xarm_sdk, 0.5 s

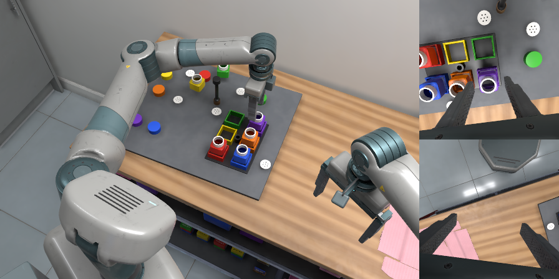R 510 -116 1098, 0 0 -100, 0 100 0, 128. L 649 328 920, 0 0 -100, 87 49 0, 61. Base. Camera 68 -253 1958, 31 46 -83, 81 -59 -2
right.set_servo_cartesian([509.7, -115.5, 1097.8, -179.9, -0.1, 180.0])
right.set_gripper_position(850)
left.set_servo_cartesian([648.9, 327.9, 919.6, 179.9, -0.2, 119.7])
left.set_gripper_position(405)
base.move(0.0, 0.0, 0.0)

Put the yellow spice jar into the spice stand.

right.set_servo_cartesian([509.3, -115.0, 1098.0, -179.8, -0.1, 180.0])
left.set_servo_cartesian([619.3, 456.4, 972.7, 179.9, 0.1, 117.1])
